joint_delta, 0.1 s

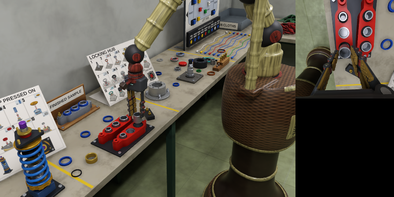R joints -65 29 28 83 0 38 140, 301 565 113, 1 2 -100, 97 25 2, 38. Torso joints 258. Base. Camera -621 1229 799, 69 -54 -48, -64 -77 -5

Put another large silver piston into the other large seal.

R500507503497500493500490 B500500500
